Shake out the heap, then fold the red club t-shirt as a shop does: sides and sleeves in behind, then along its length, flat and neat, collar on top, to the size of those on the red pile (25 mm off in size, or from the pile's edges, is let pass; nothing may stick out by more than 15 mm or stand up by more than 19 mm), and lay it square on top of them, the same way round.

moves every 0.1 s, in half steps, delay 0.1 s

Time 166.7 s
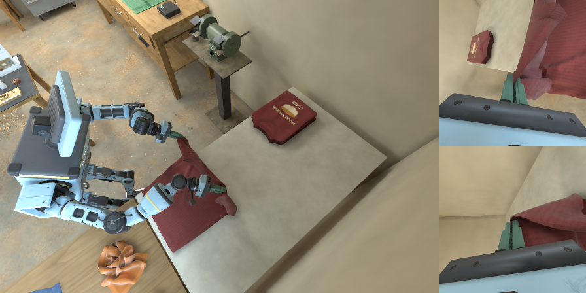C561 R489755325594533489465590473003e373743288 L430756400576564506444571456003e354760453

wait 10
R499500498 L499500498
R498500497 L498500497 B501501500
R495500496 L495500496 B502501500
R495502496 L495500496 B503502500
R494502495 L494502495 B504502500
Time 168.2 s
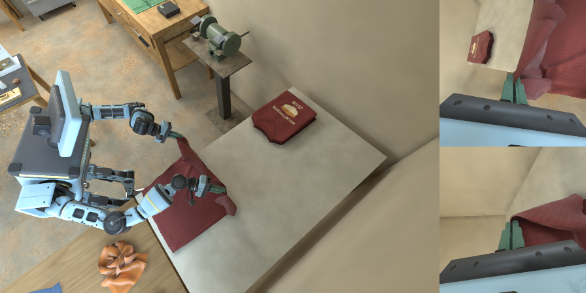C561 R488755325594533489465590473003e373743287 L430756400576564506444571456003e355761453

R492500493 L492500493 B505503500
R491500492 L491500492 B505503500
R490502493 L488500491 B506503500
R488500491 L487500490 B507504500
R488500487 L487500490 B508505500
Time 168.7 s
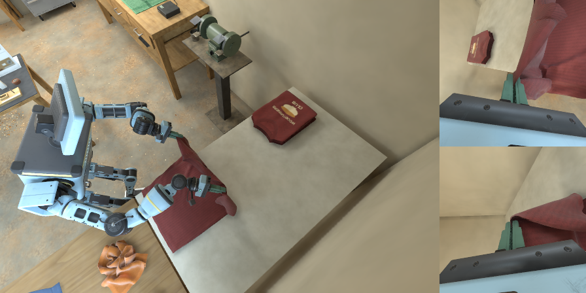C561 R488755325594533489465590473003e375744285 L430755400576564506444571456003e358761454

R486502488 L487502490 B508505500
R483502488 L483500488 B508505500
R482500486 L482500486 B509505500
R482500486 L482500486 B510506500
R482502486 L482502486 B511506500
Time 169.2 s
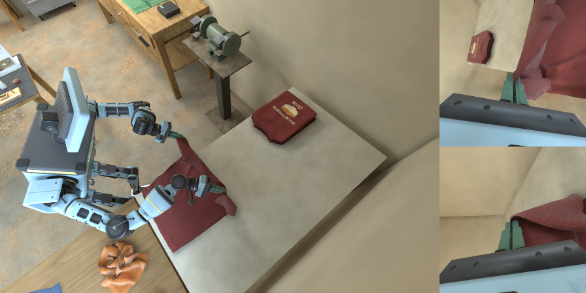C561 R488755325594533488465590473003e377745283 L429755400576564506444571456003e362762456

R481502484 L481502484 B511507500
R480500483 L478500481 B512507500
R478500481 L477500482 B512507500
R477500482 L478500481 B512507500
R476500481 L478500481 B513508500
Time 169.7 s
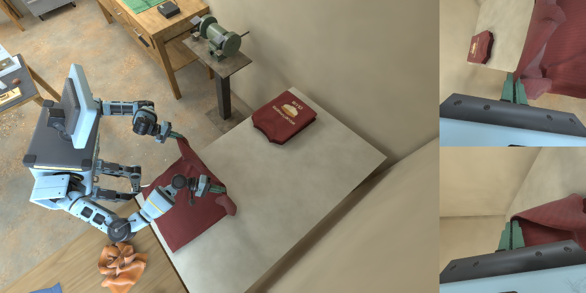C561 R488755325594533489465590473003e379745280 L430756400576564506444571456003e368763458

R476500481 L476500481 B514508500
R477502482 L476502481 B514508500
R476502481 L474502479 B514508500
R473500478 L474500479 B514508500
R474500479 L473500480 B514509500
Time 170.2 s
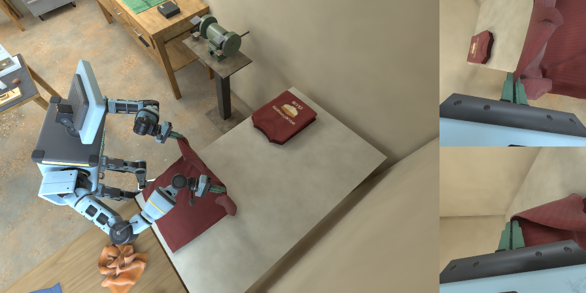C561 R488755325594533488465590473003e381746277 L430756400577564506444571456003e376764459

R474500479 L474500479 B514509500
R474500479 L474500479e505482494 B515509500
R473500478 L473500478e511462504 B515508500
R474502479 L473500478e512454509 B515508500
R473502478 L473500480e511456504 B515509500
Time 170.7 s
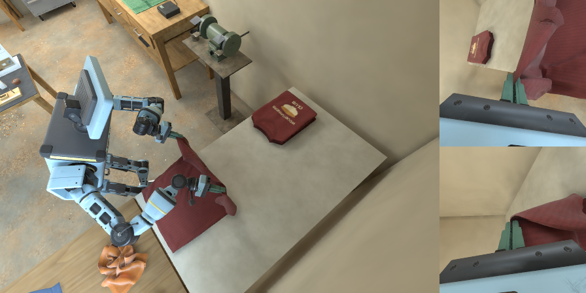C561 R488755325594533488465590473003e383746276 L430756400577564506445571456003e385757464

R473498478 L473498480e510456503 B515509500
R473502480 L473502480e508460497 B514509500
R473500480 L473500478e507462492 B514509500
R474500479 L474500479501500502500e506464488 B514508500
R476500481 L476500481e506464491 B514508500
